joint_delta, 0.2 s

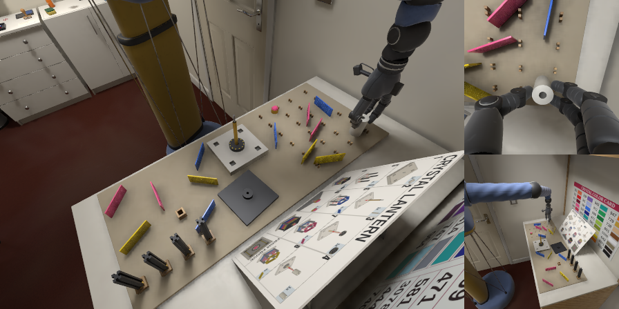R joints 83 9 -109 56 -69 6 67, 944 -35 955, 0 1 -100, 32 95 1, 30, tips 0 -27 176, 15 27 178, -15 24 178. Torso joints 934. Base. Camera 952 -676 1472, -41 45 -79, 80 60 -7

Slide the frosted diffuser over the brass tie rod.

R500500500500500500500498t500501500i500499500m500496500 B500500500
